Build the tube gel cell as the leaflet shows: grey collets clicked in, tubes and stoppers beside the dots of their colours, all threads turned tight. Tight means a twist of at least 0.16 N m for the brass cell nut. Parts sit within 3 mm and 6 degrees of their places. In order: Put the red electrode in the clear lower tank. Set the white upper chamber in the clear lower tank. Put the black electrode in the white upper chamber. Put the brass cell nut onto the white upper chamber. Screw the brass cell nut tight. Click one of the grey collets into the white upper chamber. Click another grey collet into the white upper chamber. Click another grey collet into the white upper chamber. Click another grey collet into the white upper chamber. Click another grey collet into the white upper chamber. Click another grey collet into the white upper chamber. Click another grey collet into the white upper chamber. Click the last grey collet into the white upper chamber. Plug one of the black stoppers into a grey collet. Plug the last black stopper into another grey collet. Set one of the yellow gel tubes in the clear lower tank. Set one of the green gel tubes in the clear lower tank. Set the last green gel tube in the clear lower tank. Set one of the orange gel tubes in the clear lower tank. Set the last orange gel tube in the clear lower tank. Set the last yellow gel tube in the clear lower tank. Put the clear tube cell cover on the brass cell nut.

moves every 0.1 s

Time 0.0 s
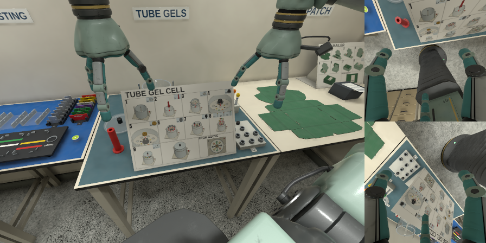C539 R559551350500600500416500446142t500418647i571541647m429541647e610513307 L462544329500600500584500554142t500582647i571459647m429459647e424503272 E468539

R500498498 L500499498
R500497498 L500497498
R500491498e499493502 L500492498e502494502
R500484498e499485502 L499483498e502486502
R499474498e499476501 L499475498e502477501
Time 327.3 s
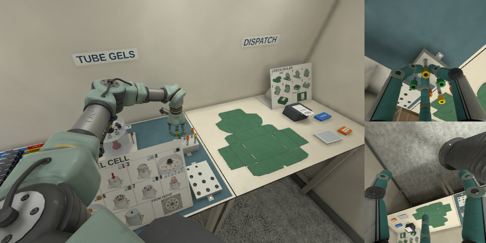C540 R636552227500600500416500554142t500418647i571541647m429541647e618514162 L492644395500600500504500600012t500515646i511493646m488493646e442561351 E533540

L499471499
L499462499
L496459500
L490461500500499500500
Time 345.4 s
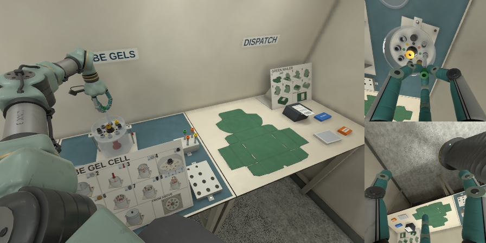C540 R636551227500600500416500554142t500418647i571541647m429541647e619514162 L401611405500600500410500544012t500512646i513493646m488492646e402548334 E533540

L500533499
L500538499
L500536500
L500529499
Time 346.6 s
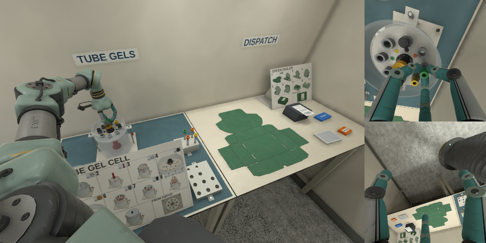C540 R636551227500600500416500554142t500418647i571541647m429541647e619514162 L401630405500600500410500543012t500512646i513493646m488492646e404556336 E533540

Lt500498499i496501498m504503498
Lt500501500i501500500m499500500
Lt500502500i502499500m499499500
L500498499t500503500i503499500m498498500
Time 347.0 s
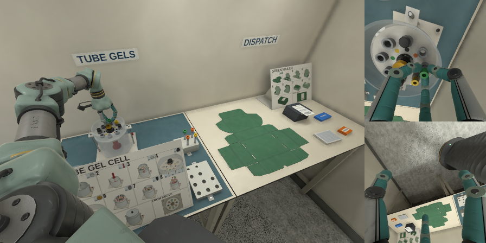C540 R636551227500600500416500554142t500418647i571541647m429541647e619514162 L401630405500600500410500543015t500514646i515492646m486492647e404556336 E533540

Lt500503500i503498500m498498500
Lt500503500i503498500
Lt500504500i503498500
hold
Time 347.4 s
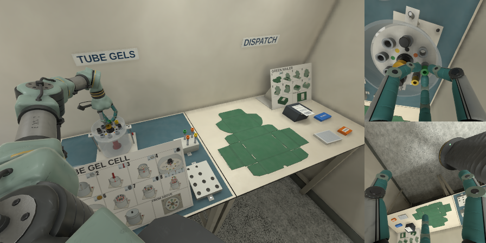C540 R636551227500600500416500554142t500418647i571541647m429541647e619514162 L401630405500600500410500543018t500515645i516492646m484490647e404556336 E533540

Lt500504501i503497501
L500499499t500504501
hold
L500498499t500504502i503496502
Lt500504502
L500497499t500505502
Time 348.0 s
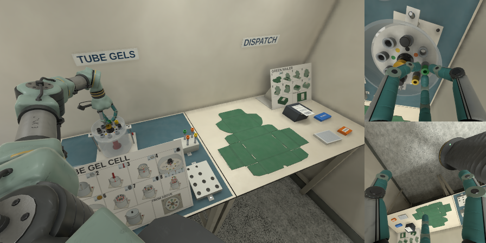C540 R636551227500600500416500554142t500418647i571541647m429541647e619514162 L401629405500600500410500544021t500517646i518491647m484490647e404556336 E533540

L500495499i502496501
L500491499
L499484499i501498500
L501477499500501500500t500502501i498502499
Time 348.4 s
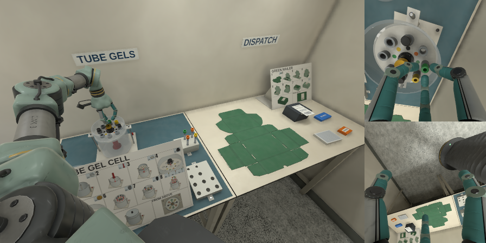C540 R636551227500600500416500554142t500418647i571541647m429541647e619514162 L401627405500600500410500543025t500520647i519488647m484490647e404555336 E533540

L508471498500504500500t500499500
L519469497500507500500
L534475495500513500500
L547484495500518500500e504488501
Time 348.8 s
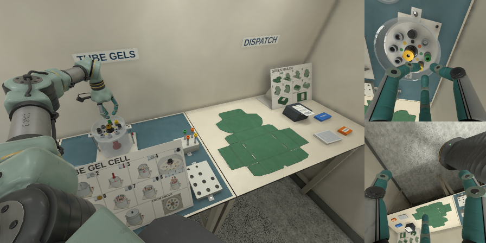C540 R636551227500600500416500554142t500418647i571541647m429541647e619514162 L407618405500600500413500550023t500519647i517490646m484490647e403551335 E533540

L555494495500522500500
L559500495500523500500
L559505495500524500500
L559508495500524500500
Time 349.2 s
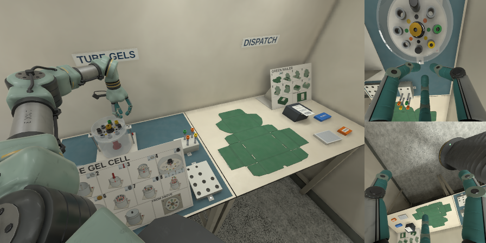C540 R636552227500600500416500554142t500418647i571541647m429541647e619514162 L426618404500600500430500571023t500519647i517490646m484490647e406549337 E533540

L558509495500523500500
L558509495500523499500
L558509494500523499500
L558509495500523499500
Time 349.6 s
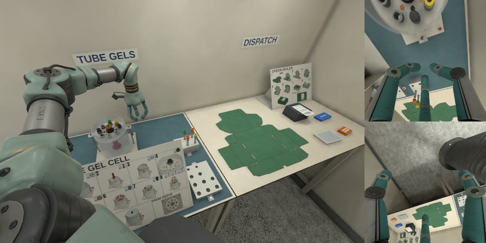C540 R636552227500600500416500554142t500418647i571541647m429541647e619514162 L443621403500600500449500586023t500519647i517490646m484490647e413549341 E533540

L559509494500523500500
L559509495500523500500
L558510495500524500500
L558510495500523499500
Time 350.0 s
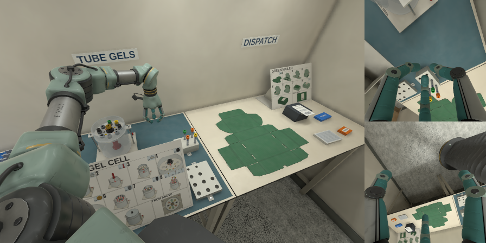C540 R636552227500600500416500554142t500418647i571541647m429541647e619514162 L466625401500600500478500598023t500519647i517490646m484490647e424550347 E533540

L558510495500523499500e545502514
L558510495500523500500e547504512
L557512495500523500500e550506511
L555514495500523500500
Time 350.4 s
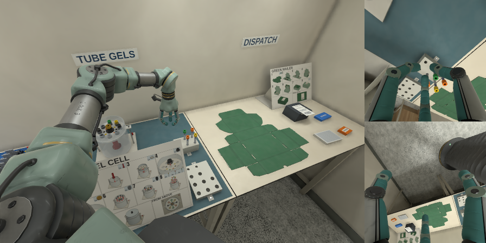C540 R636551227500600500416500554142t500418647i571541647m429541647e619514162 L486629400500600499506501600023t500519647i517490646m484490647e439551351 E533540

L549515496500520499500
L540516496500517499500
L527514497501511499500
L516512497501507500500
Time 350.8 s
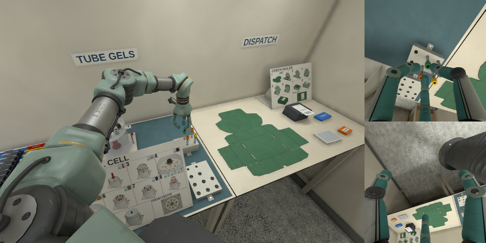C540 R636551227500600500416500554142t500418647i571541647m429541647e618514161 L500634399500600499525501597023t500519647i517490646m484490647e452554353 E533540

L506507499
hold
hold
hold
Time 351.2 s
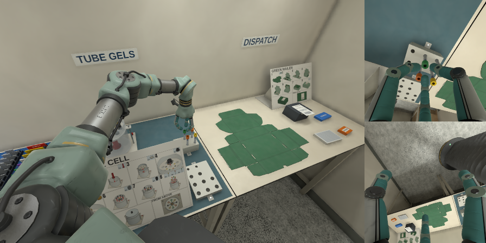C540 R636551227500600500416500554142t500418647i571541647m429541647e618514161 L503637399500600500529500596023t500519647i517490646m484490647e454556353 E533540

hold
hold
L498499499
L497499499
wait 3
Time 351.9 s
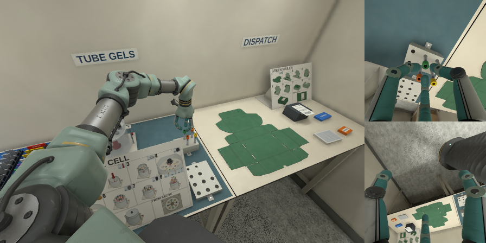C540 R636551227500600500416500554142t500418647i571541647m429541647e618514162 L503637399500600500529500596023t500519647i517490646m484490647e454556353 E533540

hold
L499503499
L499508499
L499514499
L499517500
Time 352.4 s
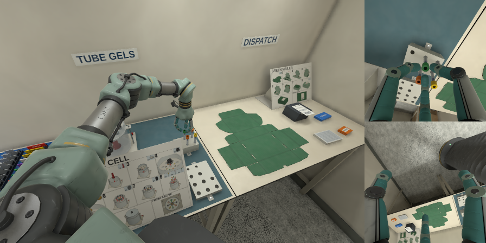C540 R636551227500600500416500554142t500418647i571541647m429541647e618514162 L503640399500600500529500596023t500519647i517490646m484490647e454557353 E533540

L499516500
L499513499
hold
hold
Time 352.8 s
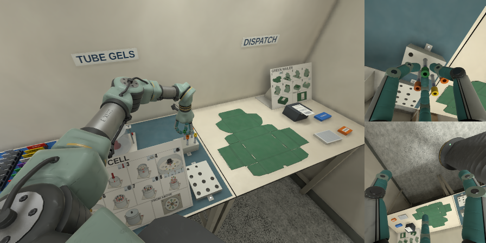C540 R636551227500600500416500554142t500418647i571541647m429541647e618514161 L503644399500600500529500596023t500519647i517490646m484490647e455561353 E533540

hold
Lt500495500i497502500m503503500
Li496502500m504503500
Lt500494500i496502500m504503500
Lt500494500i496502500m505503500
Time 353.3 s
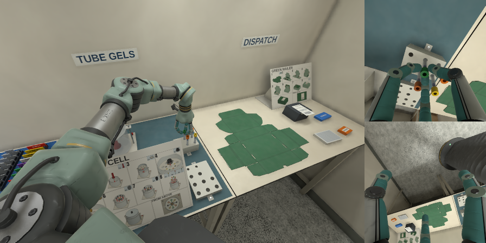C540 R636551227500600500416500554142t500418647i571541647m429541647e618514162 L503644399500600500529500596016t500515647i515491647m486492647e455561353 E533540

Lt500498499i499501499m502501499
Lt500495497i494504497m507504496
Lt500492495i488507493m512508492
Lt500489494i486508492m514509491
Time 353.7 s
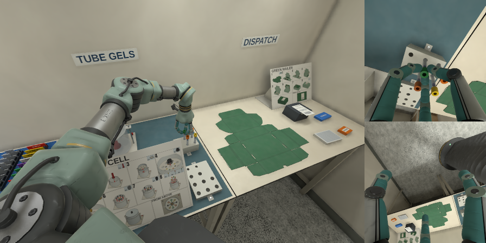C540 R636551227500600500416500554142t500418647i571541647m429541647e618514162 L503644399500600500529500596013t500513646i514492646m488493647e455561353 E533540

L499498499
L499492499t500490495
L499483499m513507492
L498470499
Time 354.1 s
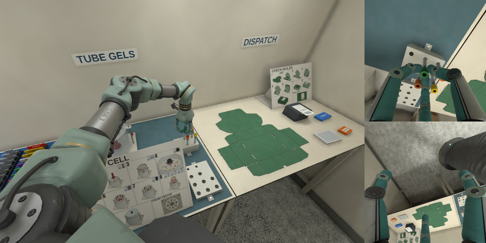C540 R636551227500600500416500554142t500418647i571541647m429541647e618514161 L503642399500600500529500596012t500513646i513492646m488493646e455559353 E533540

L498462499
L495459498500502500500
L490463497500504500500
L478467495500511500500
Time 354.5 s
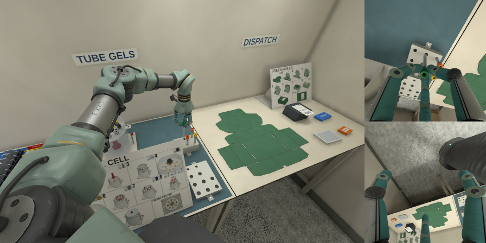C540 R635551227500600500416500554142t500418647i571541647m429541647e618514162 L501629399500600500532500595012t500513646i513493646m488493646e451552353 E533540

L467470493500517500500
L458473492500522500500
L454476491499523500500
L453478491499524500500
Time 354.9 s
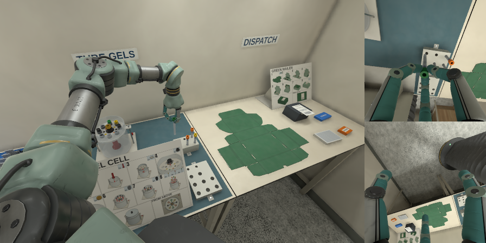C540 R636551227500600500416500554142t500418647i571541647m429541647e618514161 L487620396500600500554500584012t500513646i513493646m488493646e438545350 E533540

L453479490499524500500
L454480490500524500500
L455480490500524500500
L454481491500524500500
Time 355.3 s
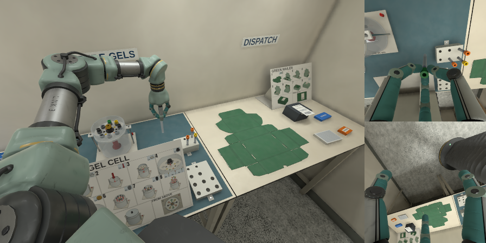C540 R636551227500600500416500554142t500418647i571541647m429541647e619514162 L472613393500600500576500565012t500513646i513493646m488493646e424541345 E533540

L454481491499524500500
L454481490499524500500i487506493
L454481490500524501500
L454481490500524501500
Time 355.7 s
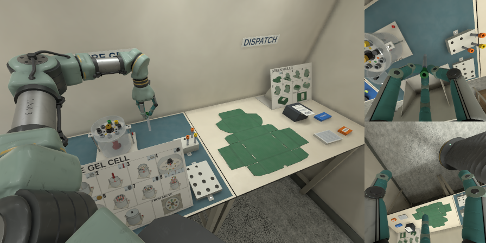C540 R636551227500600500416500554142t500418647i571541647m429541647e619514162 L456607390500600500591500541012t500513646i513492646m488493646e411540339 E533540

L454481490500524501500
L455481490499524500500e471507481
L455481491500524500500e472511481
L455481491500524500500
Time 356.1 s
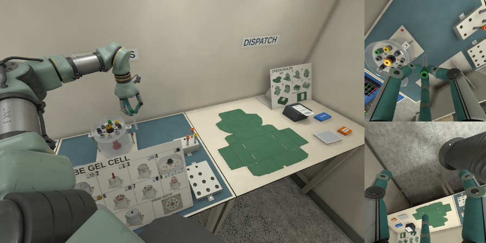C540 R636552227500600500416500554142t500418647i571541647m429541647e619514162 L441602387501600500599499514012t500513646i513492646m488493646e400542332 E533540

L454482491500524501500
L454483490500524501500
L454484490500524501500
L455487490499524500500
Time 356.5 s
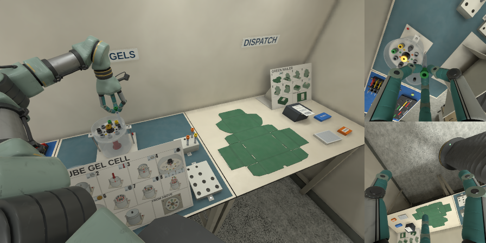C540 R636552227500600500416500554142t500418647i571541647m429541647e619514162 L425596384500600500599500485012t500513646i513492646m488493646e391545324 E533540

L456490490499524500500
L458498491499523501500
L463505492500520501500
L474510494500514501500
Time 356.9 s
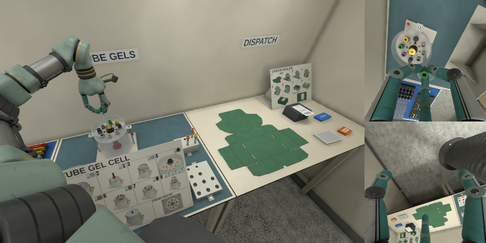C540 R636552227500600500416500554142t500418647i571541647m429541647e619514162 L412596382500600500592500461012t500513646i513492646m488493646e386551319 E533540

L486511496500508500500
L495508497
hold
L500500498
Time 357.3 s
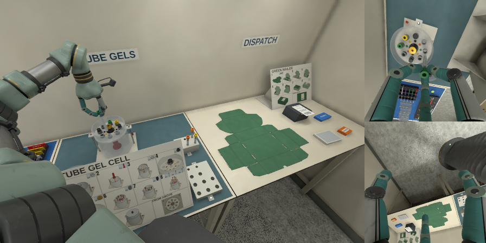C540 R636552227500600500416500554142t500418647i571541647m429541647e619514162 L410599381500600499590499456012t500513646i513492646m488493646e385553317 E533540

hold
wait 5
L501498498
hold
hold
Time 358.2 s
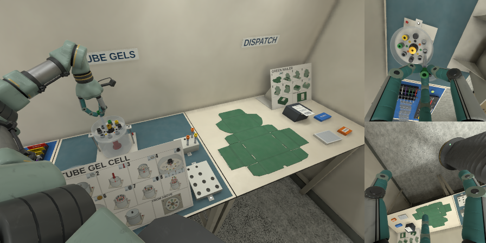C540 R636552227500600500416500554142t500418647i571541647m429541647e619514162 L410599381500600500590500457012t500513646i513492646m488493646e385553317 E533540

hold
L500503499
L500509499
L500516499
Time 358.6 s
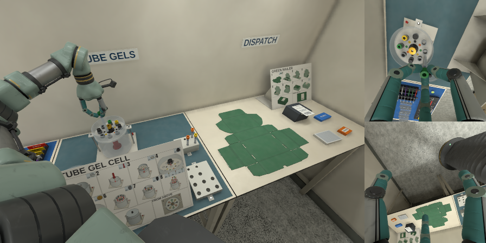C540 R636552227500600500416500554142t500418647i571541647m429541647e619514162 L410601381500600500590500457012t500513646i513492646m488493646e384554317 E533540

L500519498501501500500
L500518498
L500513498i486506493m513507493
L500509498500500500500
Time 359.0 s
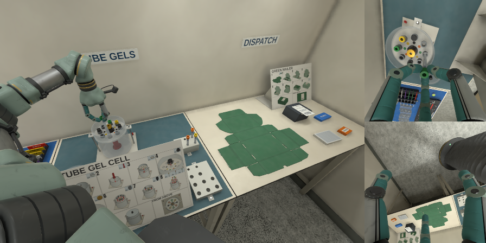C540 R636552227500600500416500554142t500418647i571541647m429541647e619514162 L410607381500600500590500456012t500513646i513492646m488493646e384555316 E533540

L500506498
L500504498
L500501499
hold
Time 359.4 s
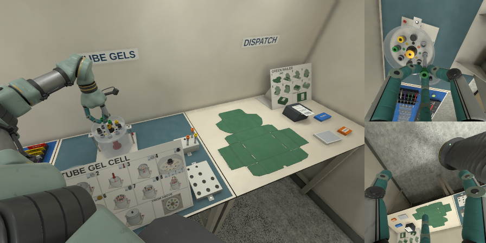C540 R636552227500600500416500554142t500418647i571541647m429541647e619514162 L410609381500600500590500456012t500513646i513492646m488493646e384556316 E533540

hold
L500504498
L500511498
L500523498
L500532498
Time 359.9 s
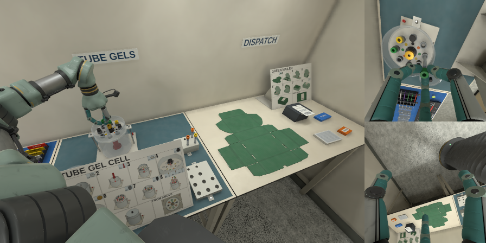C540 R636552227500600500416500554142t500418647i571541647m429541647e619514162 L410613381500600500590500456012t500513646i513492646m488493646e384556316 E533540

L499538498
L500537498
L500530498
L500521499i487507493m514506493
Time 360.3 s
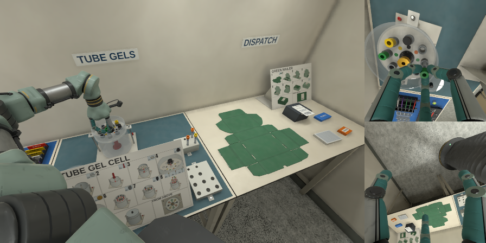C540 R636552227500600500416500554142t500418647i571541647m429541647e619514162 L410626381500600500590500456012t500512646i512492646m488493646e384557316 E533540

L500514499
L500509499
hold
hold
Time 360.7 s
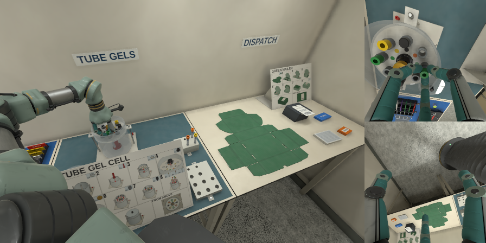C540 R636552227500600500416500554142t500418647i571541647m429541647e619514162 L410630381500600500590500456012t500512646i513492646m488492646e384557317 E533540

hold
Lt500493497i490505495m511505495
Lt500498499i496502498m504502498
Lt500501500i501500500m499500500
Lt500502500i502499500m498499500
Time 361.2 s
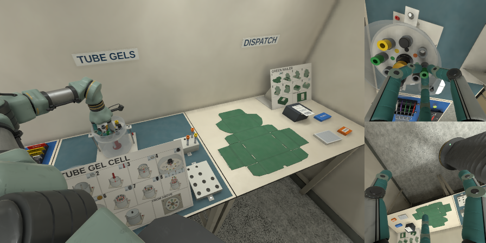C540 R636552227500600500416500554142t500418647i571541647m429541647e619514162 L410630381500600500590500456014t500513646i513491646m487492647e384557317 E533540

Lt500503500i503498500m498498500
Lt500503500m498498500
Lt500503500i503498500
Lt500504500
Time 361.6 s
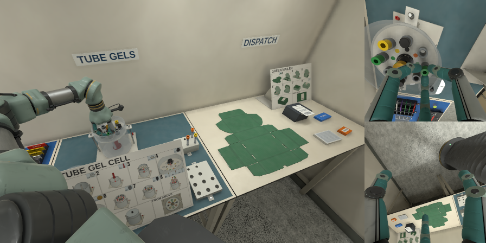C540 R636552227500600500416500554142t500418647i571541647m429541647e619514162 L410630381500600500590500456018t500515646i515491645m484490647e384557317 E533540

Li503497501
Lt500504501i503497501
L500498498
Lt500505502i503496501
L500497498
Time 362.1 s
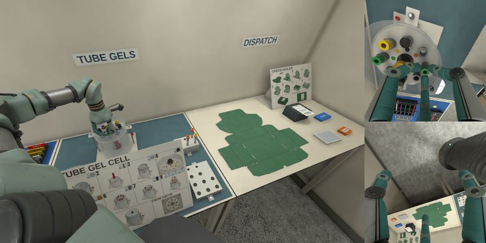C540 R636552227500600500416500554142t500418647i571541647m429541647e619514162 L410630381500600500590500456020t500516645i517490646m484490647e384557317 E533540

L500494498
L500490498
L500482498t500504502i501498501
L503476499i498502500
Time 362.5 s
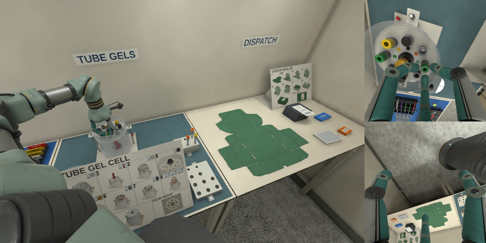C540 R636552227500600500416500554142t500418647i571541647m429541647e619514162 L410626381500600500590500456025t500520647i518487646m484490647e384557316 E533540

L513476500500499500500t500501500
L527481501500497500500t500499499
Re501499503 L545489502500495500500e516489520
L558496504500493500500m499501500
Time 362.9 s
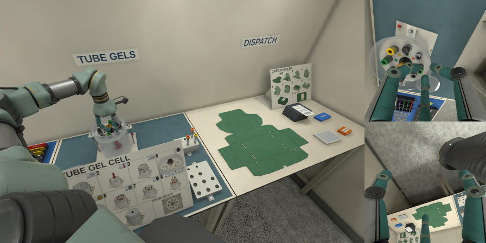C540 R636552227500600500416500554142t500418647i571541647m429541647e619514162 L420621382500600500591500459023t500520646i516490646m484490647e386554319 E533540

L567502503500492500500i501501501
L570505504500492500500
L569507503500492500500
L568508503500492499500
